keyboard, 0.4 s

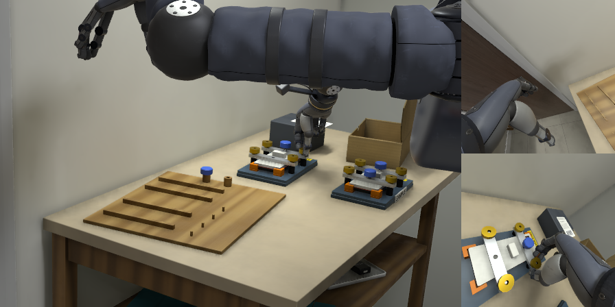R 210 519 1795, 0 100 0, -15 0 99, 25, tips 15 27 124, 23 67 125, 7 66 125, -10 40 66, -21 39 59. L -164 221 1255, 0 100 0, 95 0 -30, 96, tips 15 12 123, 21 -106 124, 4 -106 125, -13 -107 122, -28 -104 102. Base. Camera 578, 2 29 96, 100 -6 0

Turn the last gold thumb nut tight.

R> x21 thumb 2 13 -3 index 0 -6 -1 middle 0 -7 -2 ring 0 0 -1
